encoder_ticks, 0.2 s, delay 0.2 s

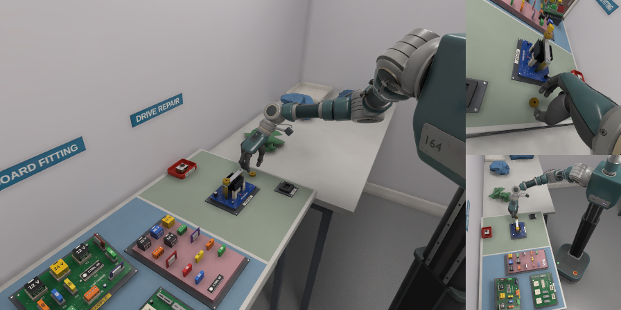R joints -37 43 41 74 93 -60 -76, 237 -582 46, 0 -2 -100, 94 34 -1, 38, tips 15 20 124, 24 74 126, 6 73 125, -10 40 66, -21 39 60. Torso joints 889. Base. Camera 542 304 681, -21 -82 -53, -97 24 1
1624,2536,2512,2893,3106,1363,1179,38,15,20,124,24,74,126,6,73,125,-10,40,66,-21,39,60,889,0,0,2048

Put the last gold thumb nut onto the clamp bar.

1641,2530,2496,2872,3103,1368,1171,38,15,20,124,24,74,126,6,73,125,-10,40,66,-22,40,59,889,0,0,2048
